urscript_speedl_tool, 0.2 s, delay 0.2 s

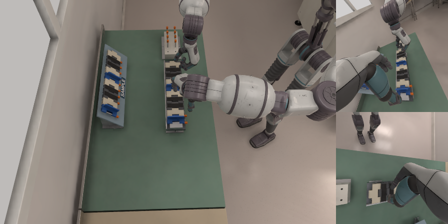R 69 1129 995, -60 78 17, 63 59 -50, 9, tips 21 37 153, 23 79 155, 9 54 93. L 80 1013 700, 0 100 0, 39 0 -92, 94, tips 21 0 153, 30 -115 155, 6 -115 155. Base. Camera 1282, 1 85 53, 100 -1 0

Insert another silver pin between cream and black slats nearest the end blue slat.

speedl(in_tool([0.125, -0.157, 0.057, -0.51, 0.29, 0.30]), a=5) # right
rq_move(235) # right
set_thumb([0.000, 0.000, 0.000]) # right
set_index([0.000, 0.000, 0.000]) # right
set_middle([0.000, 0.000, 0.000]) # right
speedl(in_tool([0.000, 0.000, 0.000, 0.00, 0.00, 0.00]), a=5) # left
rq_move(52) # left
set_thumb([0.000, 0.000, 0.000]) # left
set_index([0.000, 0.000, 0.000]) # left
set_middle([0.000, 0.000, 0.000]) # left
set_base([0.000, 0.000, 0.00])
